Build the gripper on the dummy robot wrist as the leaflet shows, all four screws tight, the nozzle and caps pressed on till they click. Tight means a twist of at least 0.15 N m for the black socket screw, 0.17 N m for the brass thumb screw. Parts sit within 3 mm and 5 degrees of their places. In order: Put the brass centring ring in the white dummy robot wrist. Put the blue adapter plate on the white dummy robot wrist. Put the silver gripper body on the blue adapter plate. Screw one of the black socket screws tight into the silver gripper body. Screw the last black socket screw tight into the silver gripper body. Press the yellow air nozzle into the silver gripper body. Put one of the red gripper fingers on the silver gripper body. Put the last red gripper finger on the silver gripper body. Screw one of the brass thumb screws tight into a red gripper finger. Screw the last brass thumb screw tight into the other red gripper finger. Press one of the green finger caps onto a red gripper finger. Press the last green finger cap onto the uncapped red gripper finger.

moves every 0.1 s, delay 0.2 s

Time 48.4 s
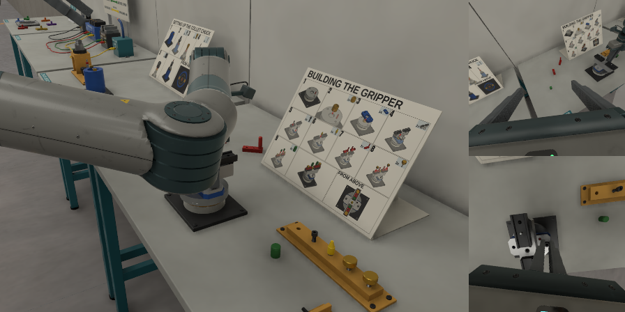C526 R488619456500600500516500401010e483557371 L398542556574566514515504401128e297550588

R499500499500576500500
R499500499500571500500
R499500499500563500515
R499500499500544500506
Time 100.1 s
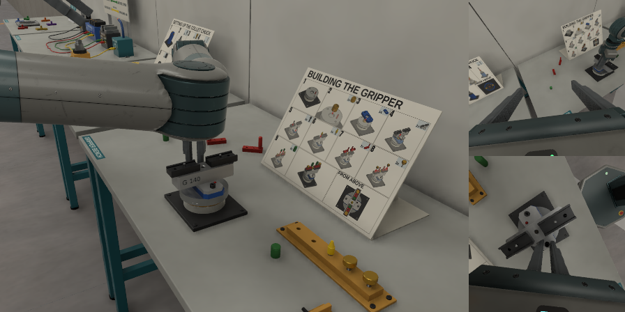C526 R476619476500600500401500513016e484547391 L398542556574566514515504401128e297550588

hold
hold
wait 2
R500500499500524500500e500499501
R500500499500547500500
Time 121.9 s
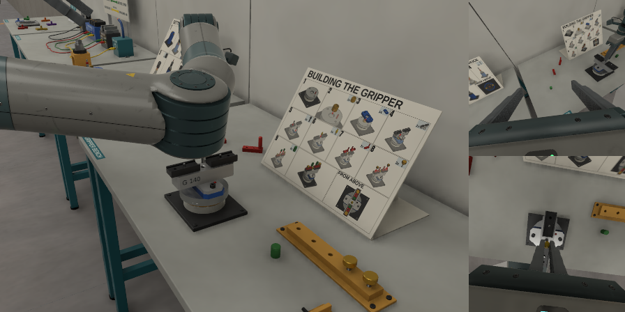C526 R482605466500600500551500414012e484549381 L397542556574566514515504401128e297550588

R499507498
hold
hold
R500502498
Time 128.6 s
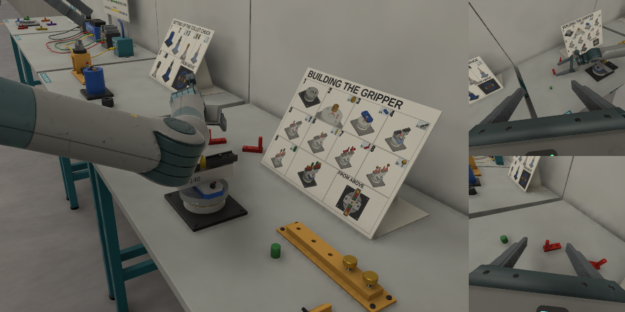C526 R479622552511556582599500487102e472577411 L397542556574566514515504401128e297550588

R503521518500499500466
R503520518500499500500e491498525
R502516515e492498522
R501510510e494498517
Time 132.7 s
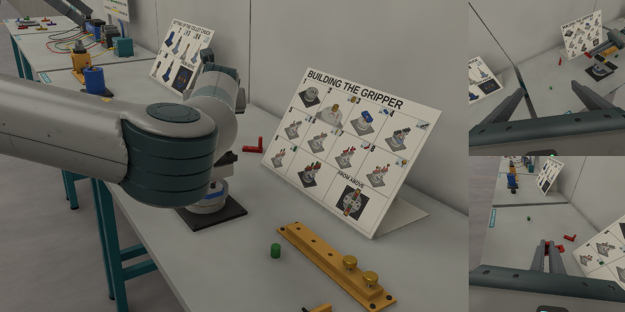C526 R486593491489556582599500513010e480551352 L398542556574566514515504401128e297550588

R502512468
R500511485
hold
hold
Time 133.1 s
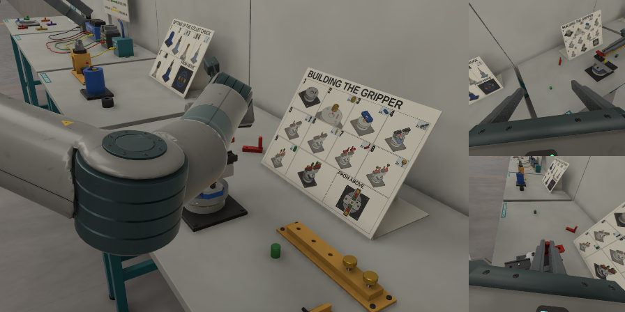C526 R487594472485556581598500518010e474553336 L398542555574566514515504401128e297550588

hold
hold
hold
R500499499
hold
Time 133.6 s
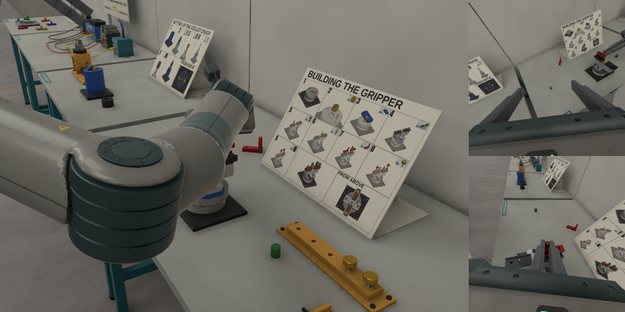C526 R487596471485556581598500519010e473553335 L398542556574566514515504401128e297550588

R500502499
R500506500
R500510500500501501500
R500511500
R500511500
R500510500
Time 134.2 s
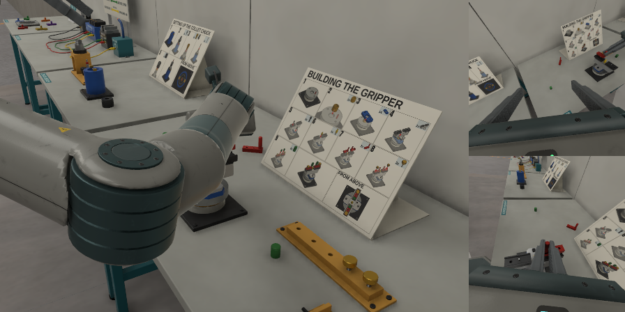C526 R487598471485556581598500518010e473554335 L398542556574566514515504401128e297550588

R500508500
R500505499
hold
hold
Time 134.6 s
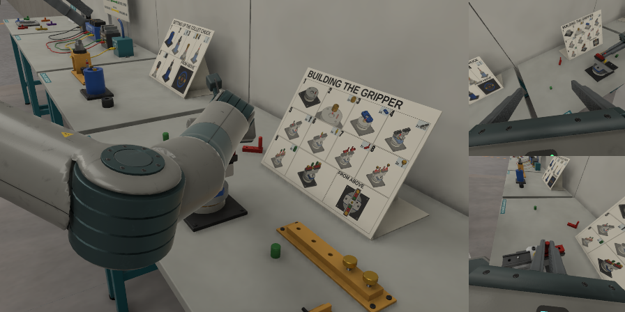C526 R487601472485556581598501518010e473556336 L398542556574566514515504401128e297550588

R500500499500500500514
R500499500500500500512
R499498500
hold
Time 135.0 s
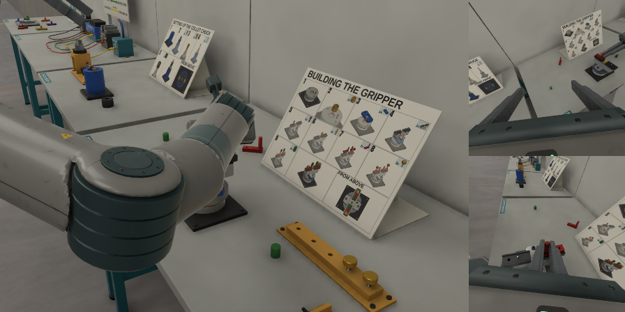C526 R488602472485556581598501518025e473556335 L398542556574566514515504401128e297550588

hold
hold
hold
hold
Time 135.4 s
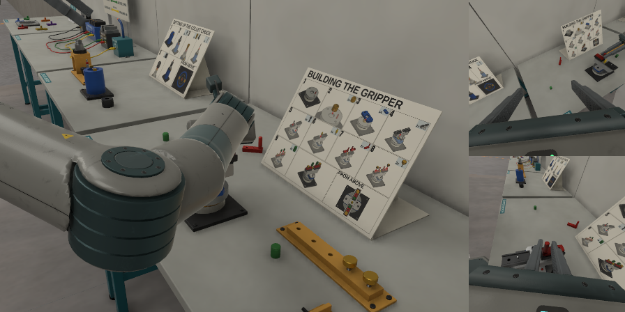C526 R487602472485556581598501518022e473556335 L398542556574566514515504401128e297550588

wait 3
R499499500
hold
hold
R500495497
R500488494
R502473487e498484489
R504459483500501500500
R508447491499504499500
R512443507498508500540
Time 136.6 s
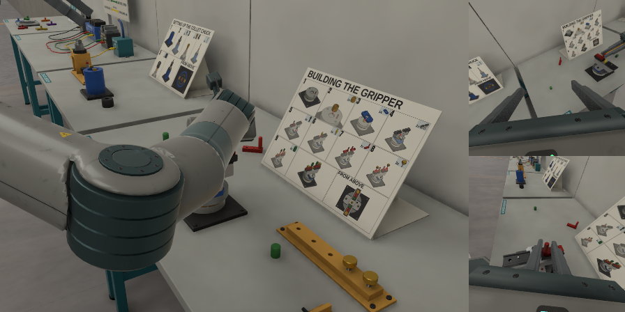C526 R488599471485556581598501518022e473555334 L398542556574566514515504401128e297550588

R517455534497515500540
R520472556496520500540
R521487572496524500540
R522495578496526499535
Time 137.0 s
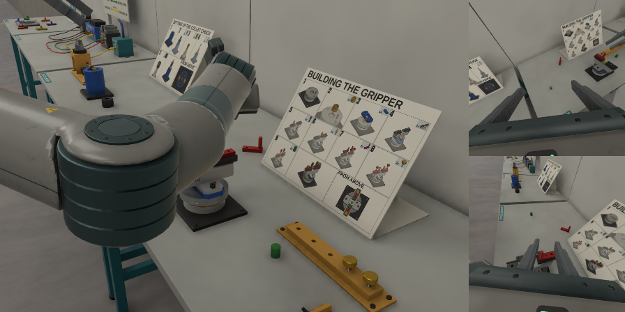C526 R491583471491558581599501511055e474546334 L397542555574566515516504401128e297550588

R521500579496527500500
R521504578496527500500
R520515575496527500500
R520527571496527500500
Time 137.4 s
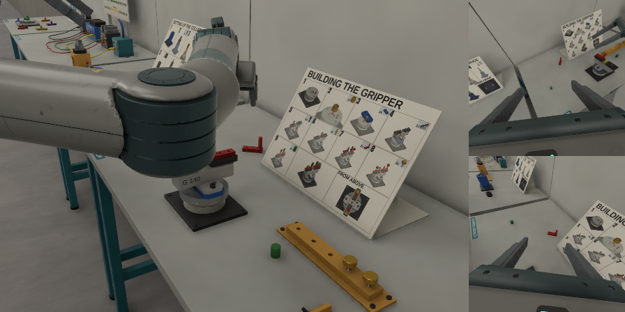C526 R498581494511562578599501485099e482541356 L398543556574566514516504401128e297550588

R518542564496528501500e496526593
R517553556496528501500e489532588
R516561549496528502500e483536584
R516566544496527502500e477538581
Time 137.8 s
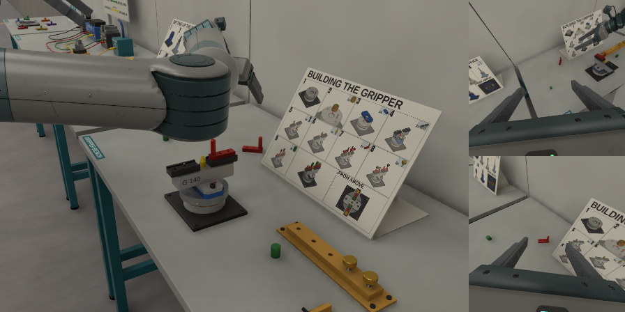C526 R505588516531566568591501458099e485544385 L398542556574566515516504401128e297550588

R516565539497523501500e474536573
R515560534498518501500
R513547525499511500500
R510533516499506500500
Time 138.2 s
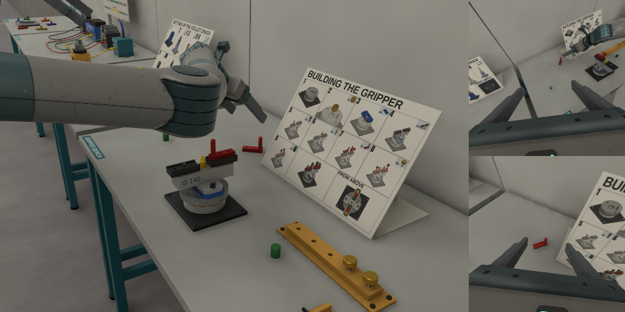C526 R510607532547570554575501434099e479555410 L397543556574566515516504401128e297550588

R507520507
hold
hold
hold
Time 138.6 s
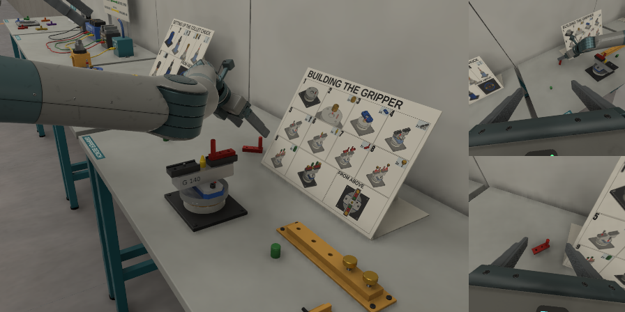C526 R514619539552571548568500427099e473561422 L397543556574566514516504401128e297550588

hold
hold
hold
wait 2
R500499498
